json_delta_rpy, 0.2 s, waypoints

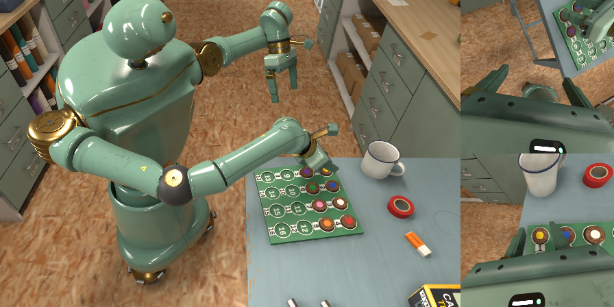R 609 265 53, 37 62 -69, 86 -51 0, 48. L 392 336 152, 36 -11 -92, 8 -99 15, 110. Camera 792 -361 709, -46 51 -73, 74 67 0

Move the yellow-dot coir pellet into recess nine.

{"right": {"position": {"x": -0.2, "y": -0.5, "z": -15.7}, "rotation": {"roll": 0.1, "pitch": -0.1, "yaw": -0.1}}, "left": {"position": {"x": 0.0, "y": -0.2, "z": 0.2}}}
